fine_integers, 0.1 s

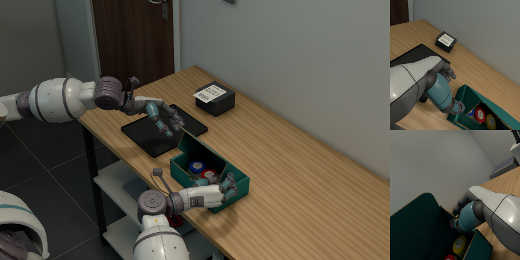R 793 -114 120, 94 28 -20, 32 -93 18, 0, tips 22 46 153, 30 68 154, 6 65 154. L 813 169 138, 25 -78 -57, -82 -49 31, 78, tips 21 -8 153, 29 -107 155, 6 -107 154. Base. Camera -7 -922 1153, 51 61 -60, 77 -64 0
79295,-11365,11954,-23176,-5655,-19424,0,2214,4595,15285,3001,6795,15437,635,6456,15384,81340,16906,13789,20884,-9734,8261,7847,2083,-837,15319,2950,-10707,15470,562,-10741,15443,0,0,0

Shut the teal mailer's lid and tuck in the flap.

79378,-11266,11746,-23203,-5776,-19339,0,1925,5223,15079,2943,5930,15131,637,6298,15306,83193,17022,13461,20215,-10131,6308,8016,2096,-734,15315,2945,-10770,15467,566,-10818,15443,-12,-9,0
